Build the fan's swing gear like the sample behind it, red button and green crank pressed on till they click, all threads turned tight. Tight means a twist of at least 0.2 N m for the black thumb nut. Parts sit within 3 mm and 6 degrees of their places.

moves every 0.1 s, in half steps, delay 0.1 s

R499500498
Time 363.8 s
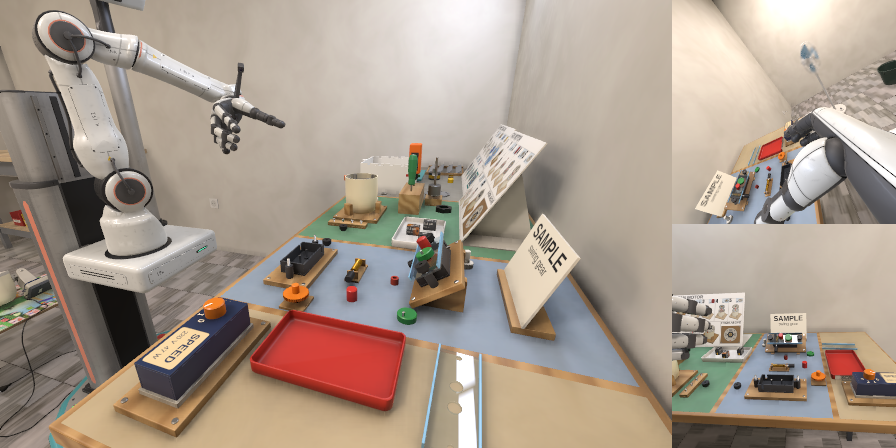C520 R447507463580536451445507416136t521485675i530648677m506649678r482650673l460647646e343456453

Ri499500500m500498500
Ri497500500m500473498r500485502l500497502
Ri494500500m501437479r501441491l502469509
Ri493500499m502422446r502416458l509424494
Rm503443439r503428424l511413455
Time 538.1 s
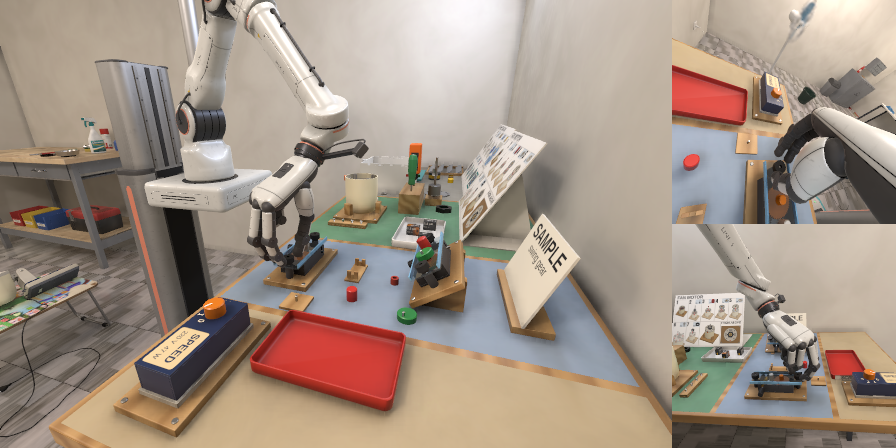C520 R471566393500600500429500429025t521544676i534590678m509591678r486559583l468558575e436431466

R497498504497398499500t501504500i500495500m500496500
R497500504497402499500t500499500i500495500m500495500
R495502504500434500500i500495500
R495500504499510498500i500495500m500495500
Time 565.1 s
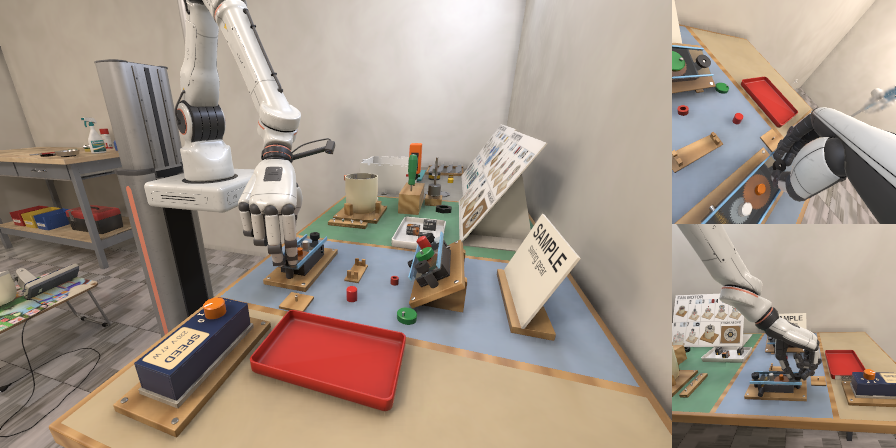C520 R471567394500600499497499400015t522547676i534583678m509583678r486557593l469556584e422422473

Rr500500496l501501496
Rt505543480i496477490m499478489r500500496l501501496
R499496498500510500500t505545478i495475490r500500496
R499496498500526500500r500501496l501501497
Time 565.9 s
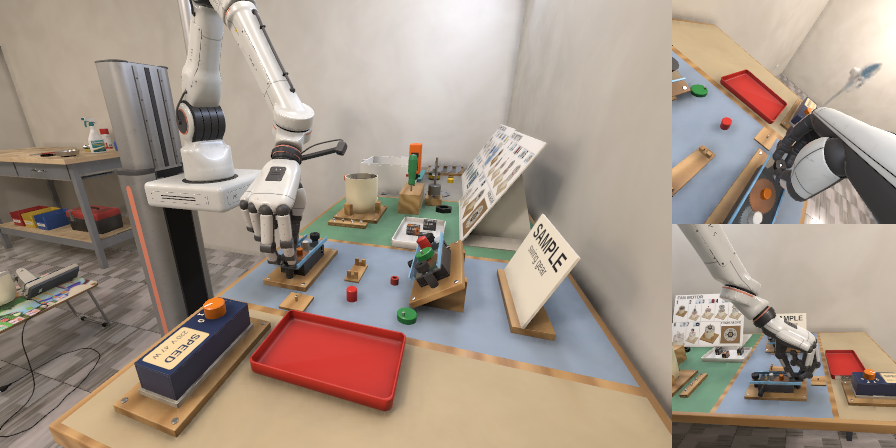C520 R471567394501600499471499404010t518549675i534580677m507581677r486558583l470558575e426424472

R496498500500538500500
R496498502502538499500t512545478i495479490m499476488r499502498
R496498502502538499500
R496498502501538502500
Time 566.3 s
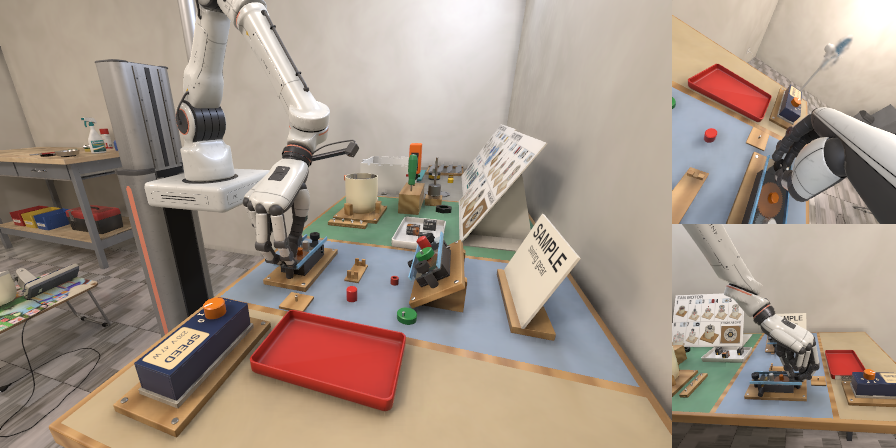C520 R471567394501600499446500416008t515550675i535579677m504581677r486559580l469559573e430426470

R494496501501540502500t512544479i494480491m505485491r500502499l500501500
R493496499502540499500
R494496501502540499500
R495496498500538500500
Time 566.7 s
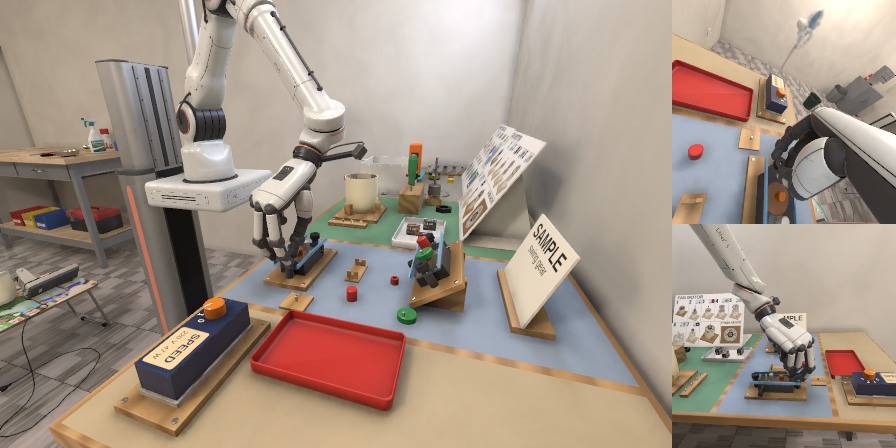C520 R471567395501600499425500434004t515554674i538581677m506578676r486561579l469560572e435430468

R495498498500538500500t512543479i490474490m500476489
R495498498502538499500
R494498496502528499500
R492502497501514502500t514536482m499473485
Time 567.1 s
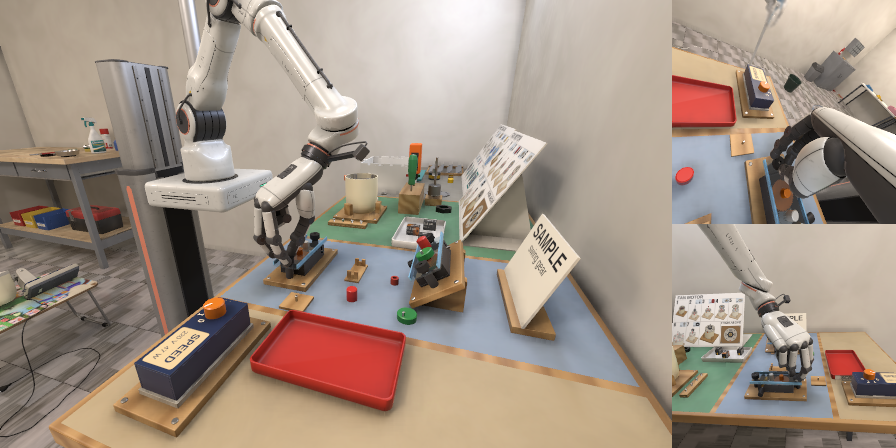C520 R472566395501600499411501455000t514566670i540582679m509581679r486561579l469560572e439433465

hold
Rm498476485
Rt511529487i492475489m501480488
R496502500t506514494i496489496m501491495
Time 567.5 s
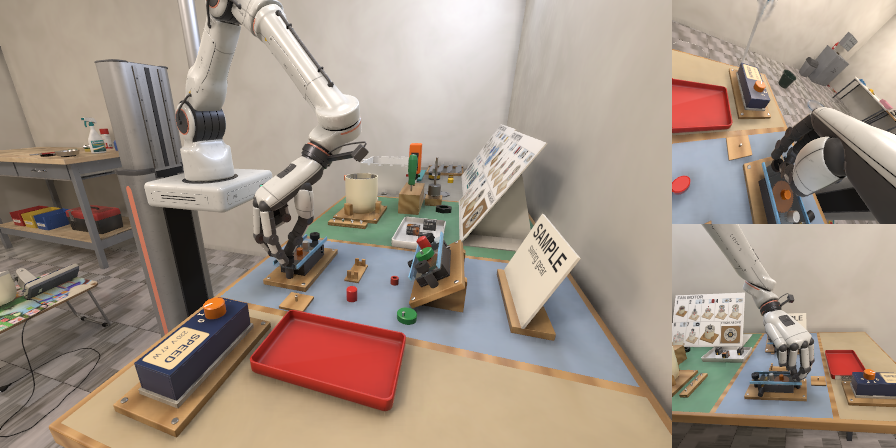C520 R471566395500600500409500459000t514564671i538583679m508578678r486561579l469560572e439434463

R498498496497500499500t499500500i499500500m498500500
R500498496t498500499i499501500m497501500
Rt499499500i500502500m499501500
Rt500498500i500502500m499502500
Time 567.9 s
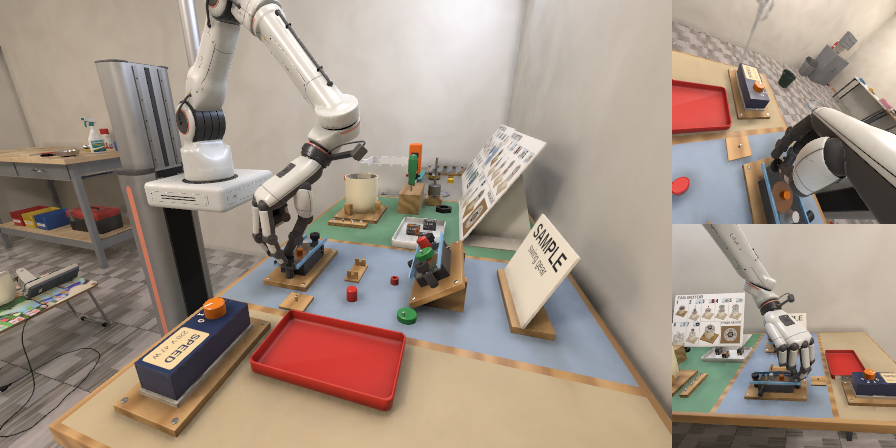C520 R471566395501600500409501459000t513563671i538584679m507579679r486561579l469560572e439434464

Rt500496500i500504499m499504499
Rt504483503i498508499m500512499r500498506l501497504
Rt508477505i497507499m502511499r500498505l500498504
Rt510475506i497504500r500497510l500498506
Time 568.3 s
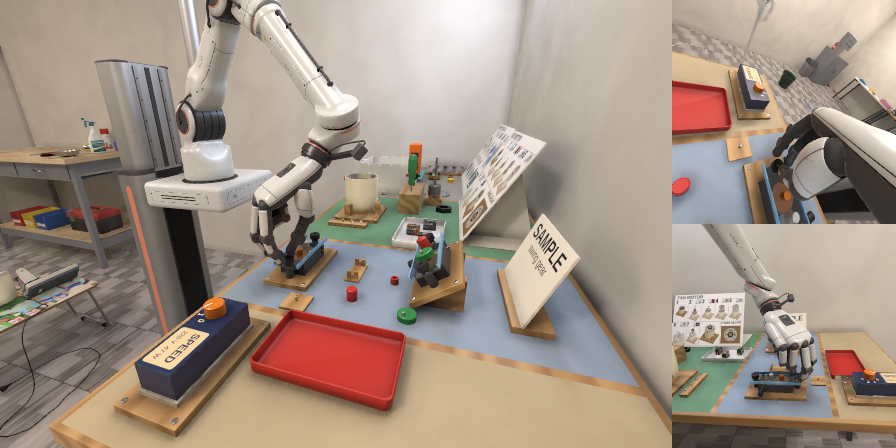C520 R471566394501600499409500459013t515554672i537590678m506587678r486559582l469558574e439434464

Rt507485504i498500500l500499503
R499494498t501499502m501501501r500500505l502497505
R502488495t501500501i499499500m501502501r500500505l501499506
R502488495498500501500t501509499i499495499m500497499r500500502l501500504
